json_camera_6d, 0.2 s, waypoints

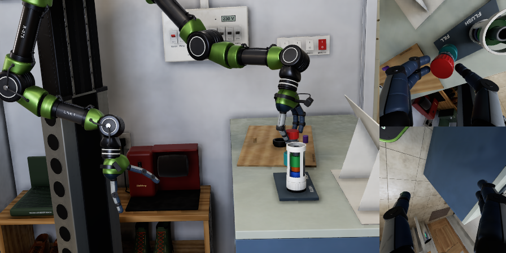R -169 218 1646, 60 79 17, 75 -62 23, 126, tips 0 -75 146, 12 74 147, -12 74 147. L 328 19 1632, 21 89 41, -66 43 -61, 48, tips 0 33 145, 12 -32 146, -12 -32 146. Base. Camera 1500, -5 -97 -26
{"right": {"position": [-0.169, 0.218, 1.646], "rotation": [-0.283, 0.010, 0.959, 0.751, -0.619, 0.228], "gripper": 0.126, "thumb": [0.000, -0.075, 0.146], "index": [0.012, 0.074, 0.147], "middle": [-0.012, 0.074, 0.147]}, "left": {"position": [0.328, 0.019, 1.632], "rotation": [0.724, 0.140, -0.675, -0.658, 0.435, -0.615], "gripper": 0.048, "thumb": [0.000, 0.033, 0.145], "index": [0.012, -0.032, 0.146], "middle": [-0.012, -0.032, 0.146]}, "base": [0.000, 0.000, 0.000]}

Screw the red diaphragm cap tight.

{"right": {"position": [-0.169, 0.218, 1.646], "rotation": [-0.283, 0.010, 0.959, 0.751, -0.619, 0.228], "gripper": 0.126, "thumb": [0.000, -0.075, 0.146], "index": [0.012, 0.074, 0.147], "middle": [-0.012, 0.074, 0.147]}, "left": {"position": [0.327, 0.019, 1.632], "rotation": [0.728, 0.139, -0.671, -0.653, 0.436, -0.619], "gripper": 0.047, "thumb": [0.000, 0.032, 0.145], "index": [0.012, -0.030, 0.146], "middle": [-0.012, -0.030, 0.146]}, "base": [0.000, 0.000, 0.000]}
